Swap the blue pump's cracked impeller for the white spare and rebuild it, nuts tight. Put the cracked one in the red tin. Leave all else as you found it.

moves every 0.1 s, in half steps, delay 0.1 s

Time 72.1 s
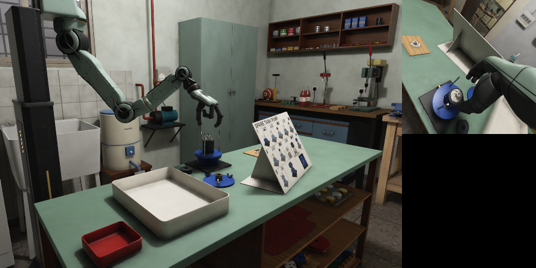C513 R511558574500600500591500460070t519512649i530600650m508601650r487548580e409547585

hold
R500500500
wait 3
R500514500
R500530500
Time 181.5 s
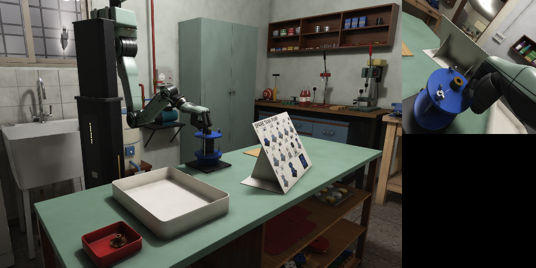C513 R508568564528595487586469459000t527553597i526544642m508553590r487548580e411564633

hold
Ri499507503
Ri499507503
hold
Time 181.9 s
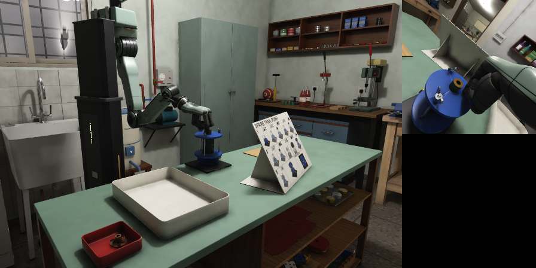C513 R509568563528595487586469459000t527552597i526545643m508553590r487548580e412564632

R497494490i498508504
R498480489
R499466491i498508504
R496454494
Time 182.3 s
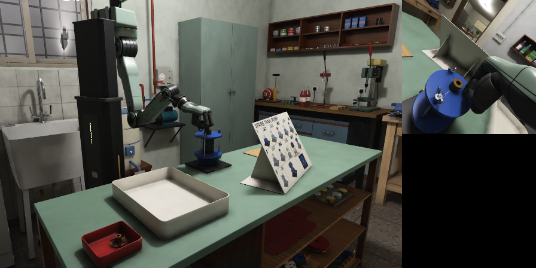C513 R509567564528595487586469459000t527553597i526545643m508553590r487548580e412564632

R491462508
R485480539i499504502
R479494567i499504502
R476498583i499503501
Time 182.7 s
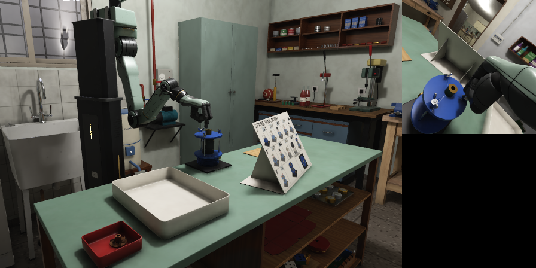C513 R507560566528595486585469458000t527553597i524554647m508553590r487548580e412564632

R476500583i500500501
R479502569i500501500
R483510551
R490526528
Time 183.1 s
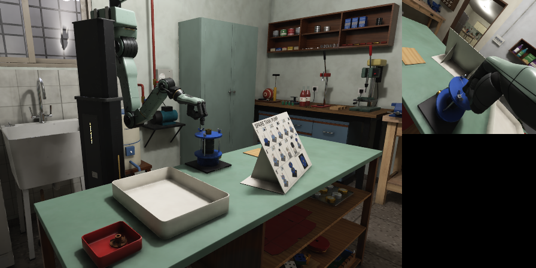C513 R502559584528595486585468459000t527553597i523557649m508553590r487548580e404566642

R495534513i500502501
R499532504
R504522499i500501500
R518510496
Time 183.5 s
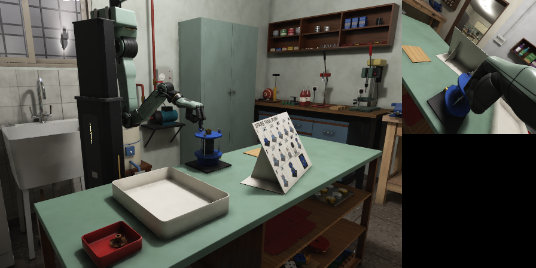C513 R501565588528595486586469459000t527553597i524557649m508553590r487548580e398567647

R527502490
R521500482i499502501
R509500474
R498500470i499502501
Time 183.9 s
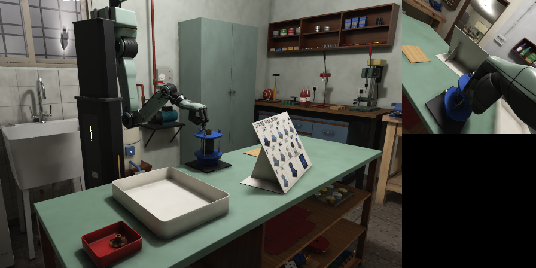C513 R505567586528595486586469459000t527552597i524556648m508553590r487548580e401566644

R487500470i500503501
R475500474
R467500485i500501500
R465500498
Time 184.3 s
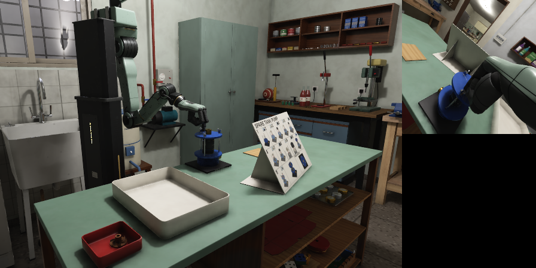C513 R504567581528595487586469459000t527553597i523559649m508553590r487548580e402566643

R469500510i500499500
R478500522i500497499
R490500530i500496499
R504500533
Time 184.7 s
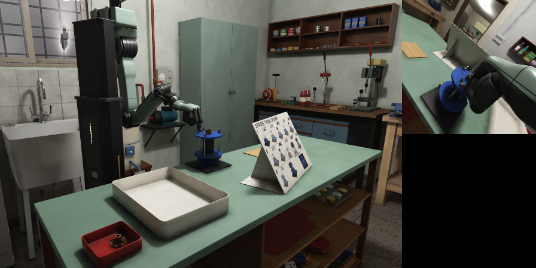C513 R497567582528595486585469459000t527553597i522564651m508553590r487548580e397567646

R515500530i500495499
R528500524i501494498
R535500514
R536500500
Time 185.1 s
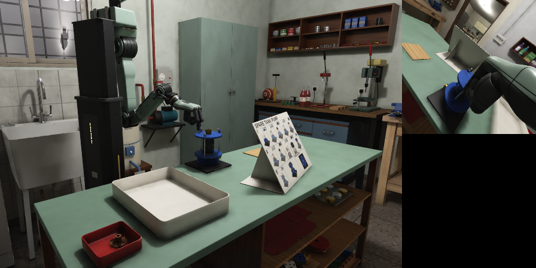C513 R499567587528595486585469458000t527553597i523556648m508553590r487548580e396567648

R528500486
R519500477i499503501
R508500471i499504501
R496500469i499505502
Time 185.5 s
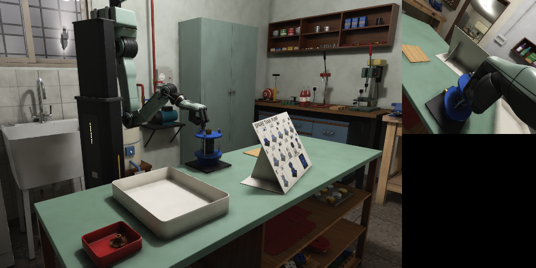C513 R505567585528595486586469459000t527553597i524553647m508553590r487548580e401566644

R483500471
R470502477i499503501
R464502488
R466500501
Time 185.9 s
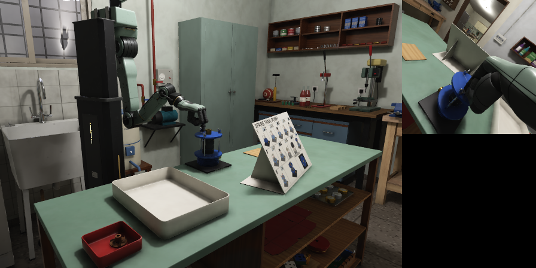C513 R503567580528595487586469459000t527553597i523559649m508553590r487548580e402566643

R471500516
R481502525
R493500532
R506500532
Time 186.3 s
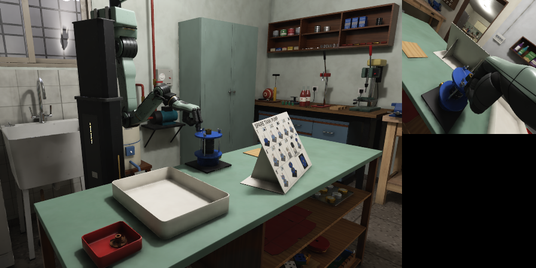C513 R497567581528595486585469459000t527553597i523559649m508553590r487548580e397567647

R518500527
R529500520
R533500509
R532500494
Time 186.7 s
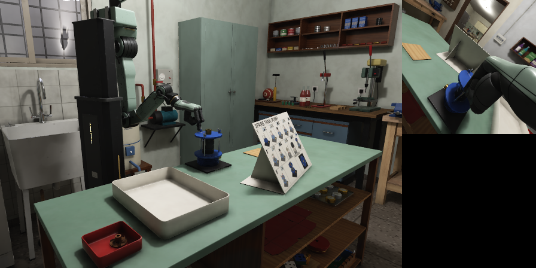C513 R500567588528595486586469458000t527553597i523556648m508553590r487548580e396567648

R524500487
R512500489
hold
Ri499503501
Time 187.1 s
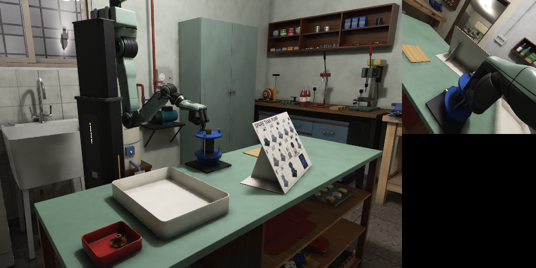C513 R505567586528595486586469459000t527552597i523556648m508553590r487548580e400566645

R500500500i499504501
R502500494
R506500483
R503500473i499504501
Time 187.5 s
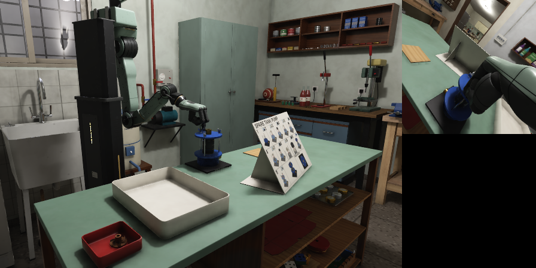C513 R505567586528595486586469459000t527552597i523556648m508553590r487548580e401566645

R494500468
R481500470i499505502
R471500480i499505502
R465500492i499503501
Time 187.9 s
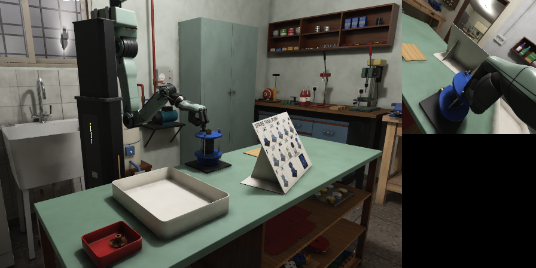C513 R504567581528595487586469459000t527552597i523557649m508553590r487548580e402566643

R466500505
R475500519i500498499
R485500526i500497499
R496500530i501493498
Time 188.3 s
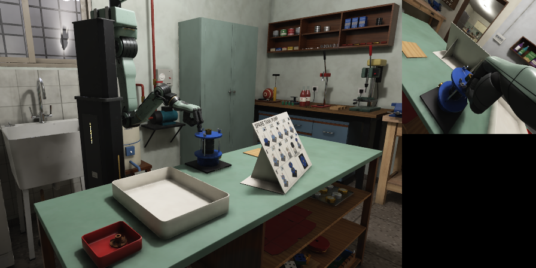C513 R497568581528595486585469459000t527553597i522565651m508553590r487548580e398567646

R508500532i502490497
R523500531
R533500520
R536500506i500499500
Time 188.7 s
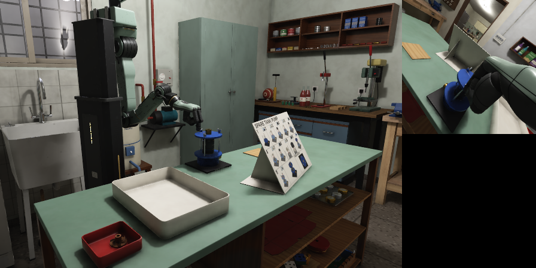C513 R497568586528595486585469458000t527553597i523556648m508553590r487548580e396567648

R530500491
R524500481i499502501
R514500473i499505502
R502500469i499506502
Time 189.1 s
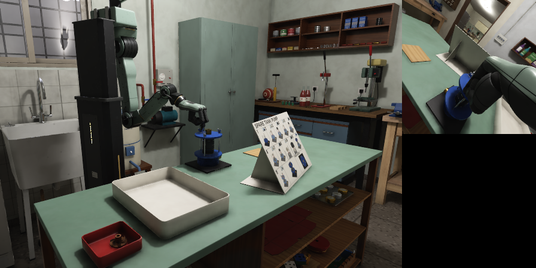C513 R505568586528595486586469459000t527553597i524553647m508553590r487548580e400566645

R490500469i499506502
R477500473i499505501
R468500483
R464502494
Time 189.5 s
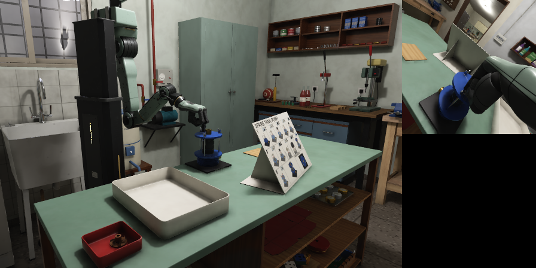C513 R503568580528595487586469459000t527553597i523559649m508553590r487548580e402566643

R468502508i499502501
R474500521
R486500529i500499500
R500500532i500499500
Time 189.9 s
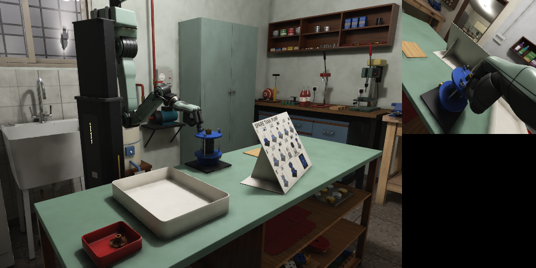C513 R497568581528595486585469459000t527553597i522564651m508553590r487548580e397567646

R512500532i500497499
R526500530i500496499
R535502520
R536500506i500497499
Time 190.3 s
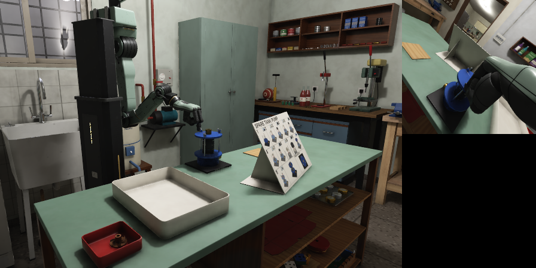C513 R498568587528595486585469458000t527553597i523559649m508553590r487548580e396567648

R529500491
R520500484
R513500481i499505502
R506500481
